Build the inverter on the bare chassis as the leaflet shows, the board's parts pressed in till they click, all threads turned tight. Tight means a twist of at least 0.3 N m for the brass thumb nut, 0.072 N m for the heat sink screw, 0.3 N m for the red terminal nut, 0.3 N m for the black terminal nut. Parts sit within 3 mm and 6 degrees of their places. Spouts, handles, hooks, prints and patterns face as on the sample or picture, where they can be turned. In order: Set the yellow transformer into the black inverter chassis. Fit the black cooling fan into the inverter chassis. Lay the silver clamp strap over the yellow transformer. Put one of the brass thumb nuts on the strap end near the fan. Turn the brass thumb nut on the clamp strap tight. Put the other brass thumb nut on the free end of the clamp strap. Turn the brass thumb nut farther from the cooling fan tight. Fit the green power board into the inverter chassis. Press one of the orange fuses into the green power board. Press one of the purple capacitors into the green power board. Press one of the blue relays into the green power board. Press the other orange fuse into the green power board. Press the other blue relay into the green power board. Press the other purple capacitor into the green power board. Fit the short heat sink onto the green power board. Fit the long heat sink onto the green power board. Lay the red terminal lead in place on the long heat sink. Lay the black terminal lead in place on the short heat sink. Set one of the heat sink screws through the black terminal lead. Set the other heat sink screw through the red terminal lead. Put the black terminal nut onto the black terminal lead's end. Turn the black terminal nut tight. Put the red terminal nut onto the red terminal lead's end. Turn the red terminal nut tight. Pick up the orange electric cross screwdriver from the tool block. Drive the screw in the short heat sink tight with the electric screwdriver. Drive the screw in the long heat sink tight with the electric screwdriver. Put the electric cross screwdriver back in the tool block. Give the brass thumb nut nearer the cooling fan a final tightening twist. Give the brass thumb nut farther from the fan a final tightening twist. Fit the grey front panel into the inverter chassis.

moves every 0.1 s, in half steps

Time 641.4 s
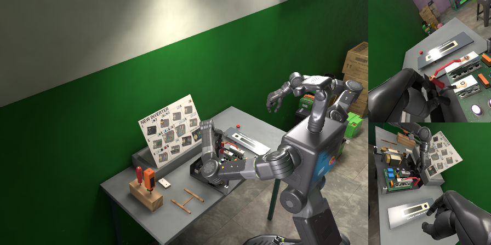C535 R629772676500600500400500500007t515531624i515562625m506543574r490540566l479539560e728733664 L546814646500600501448501415007t522468623i515436625m507455563r489457556l478458551e534779551

hold
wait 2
Lt492463481i508545473
Lt495481493i504525491
Lt500501500i500500501
